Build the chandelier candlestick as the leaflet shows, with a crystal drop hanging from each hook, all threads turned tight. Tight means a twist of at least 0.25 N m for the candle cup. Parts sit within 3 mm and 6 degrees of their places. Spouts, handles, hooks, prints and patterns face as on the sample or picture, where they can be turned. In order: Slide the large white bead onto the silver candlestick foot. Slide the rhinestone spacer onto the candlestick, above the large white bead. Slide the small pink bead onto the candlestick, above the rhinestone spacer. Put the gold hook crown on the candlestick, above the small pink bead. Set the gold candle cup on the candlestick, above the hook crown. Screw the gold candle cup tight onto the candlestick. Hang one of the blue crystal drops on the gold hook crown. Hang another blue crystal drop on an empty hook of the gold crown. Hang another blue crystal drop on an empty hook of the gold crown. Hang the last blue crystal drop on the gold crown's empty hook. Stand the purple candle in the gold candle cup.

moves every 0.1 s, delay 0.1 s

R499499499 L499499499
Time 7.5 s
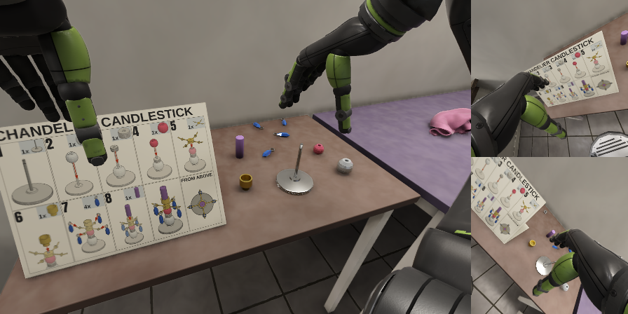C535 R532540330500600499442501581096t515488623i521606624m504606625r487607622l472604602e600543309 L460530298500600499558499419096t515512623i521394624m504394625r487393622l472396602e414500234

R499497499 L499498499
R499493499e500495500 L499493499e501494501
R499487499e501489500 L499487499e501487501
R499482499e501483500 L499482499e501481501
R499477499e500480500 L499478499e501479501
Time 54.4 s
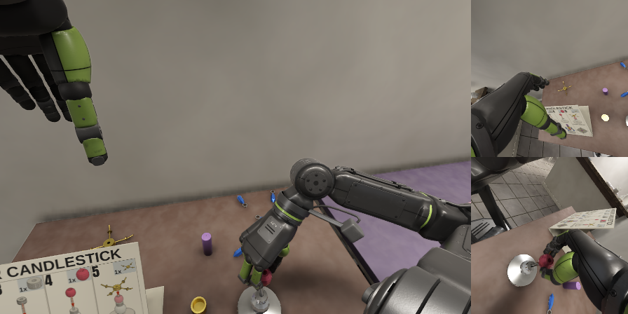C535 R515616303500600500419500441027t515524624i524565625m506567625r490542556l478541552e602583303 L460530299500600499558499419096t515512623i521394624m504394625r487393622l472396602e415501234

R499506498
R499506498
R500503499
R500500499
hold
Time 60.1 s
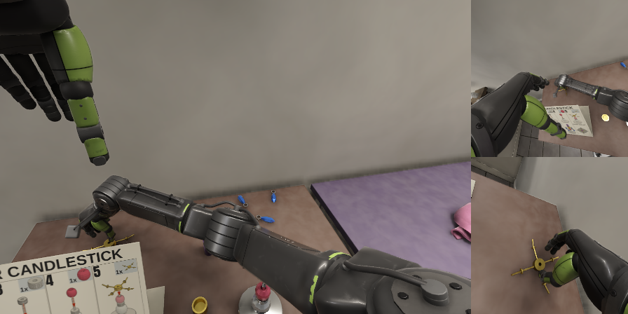C535 R404643347500600500407500538044t515517624i524577625m506576625r490540566l478539559e498596313 L461530298500600499558499419096t515512623i521394624m504394625r487393622l472396602e416500233

R502504500
R503510501
R503514500
R502513500
R502513500
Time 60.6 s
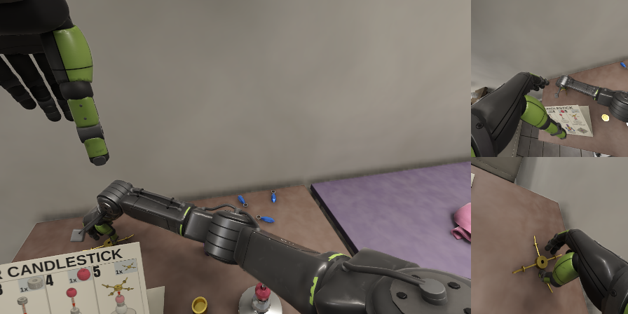C535 R405648347500600500407500538044t515517624i524577625m506576625r490540566l478539559e498597313 L461530298500600499558499419096t515512623i521394624m504394625r487393622l472396602e416500233

R501513499
R501511499
R501507499
hold
hold
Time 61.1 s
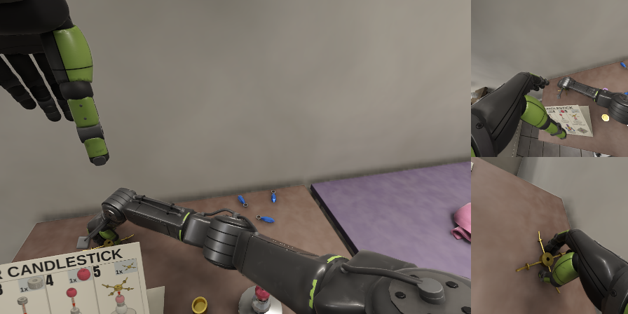C535 R405654348500600500407500538044t515517624i524577625m506576625r490540566l478539559e498599311 L461530298500600499558499419096t515512623i521394624m504394625r487393622l472396602e416500233

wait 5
R501498499t500505500i500495500m500496500
hold
Ri500495500m500496500
Rt500504500i500494500m500496500
Ri500494500m500496500
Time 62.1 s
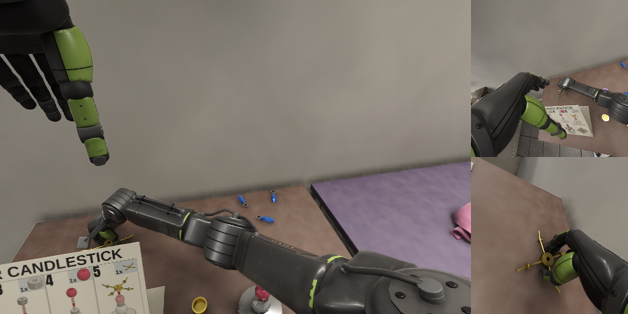C535 R405654348500600500407500538035t515522624i524572625m506572625r490540566l478539559e498599311 L461530298500600499558499419096t515512623i521394624m504394625r487393622l472396602e416500233

Rt500503500i500499500m500496500
Rt500504500m500496500
Rt500504500m500496500
Rt500504500m500501500
Rt500503499i499497499m500499499
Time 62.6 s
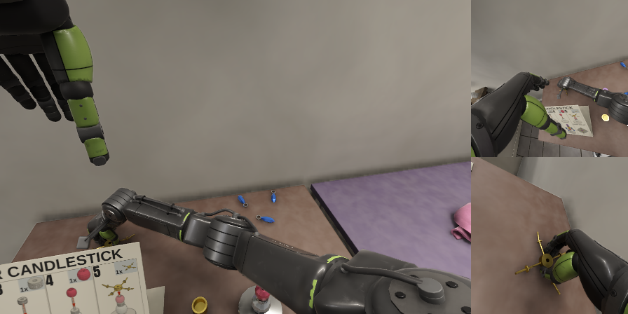C535 R405654348500600500407500538028t515526624i524569626m506567625r490540566l478539559e498599311 L461530298500600499558499419096t515512623i521394624m504394625r487393622l472396602e416500233

Rt501510497i499493498m500495498r500500498l501500498
Rt501517495i499490498m499490497r500500497
R501493499t501518495i499491498m499490497l501501497
R501483499i499491498r500500497
R505471499500502500500t501518495i499491498m500490497r500500497l500500498
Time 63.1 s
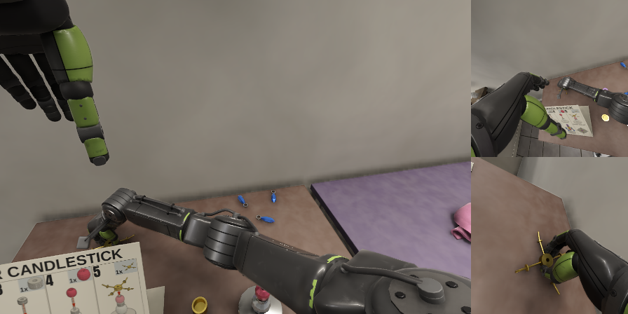C535 R406654347500600500407500537023t516528624i524567625m506566625r490540563l479539557e498599311 L461530298500600499558499419096t515512623i521394624m504394625r487393622l472396602e416500233

R512461498500504500500l500500498
R522459498500507500500r500500497l500500498
R532461498500510500500e530502517
R539465499499512500500m500490496r500501497l500501498
R543468499499513500500
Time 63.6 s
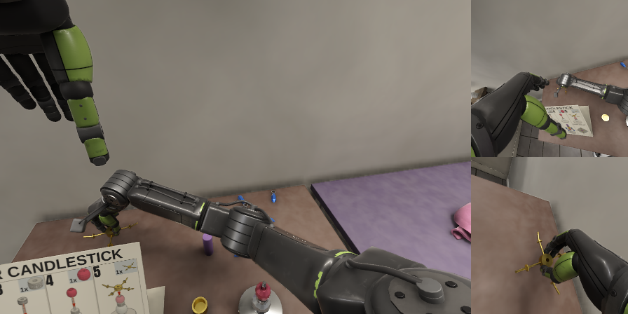C535 R412638347500600500411500545023t516528624i524566625m506566625r491540560l479540554e508599318 L461530298500600499558499419096t515512623i521394624m504394625r487393622l472396602e416500233

R544470498499513500500
R544471498500514500500r499501498l500501498
R539473498500513499500
R533478498499510499500
R522484498499507500500
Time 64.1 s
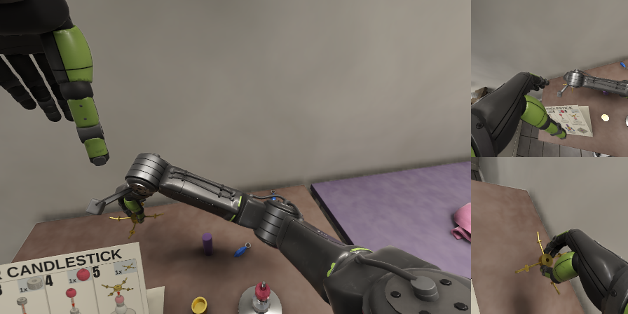C535 R436620347500600501425499567023t516528624i524566625m506566625r490542556l478542551e524601323 L461530298500600499558499419096t515512623i521394624m504394625r487393622l472396602e416500233

R510492499
R502497499500501499500
hold
hold
hold
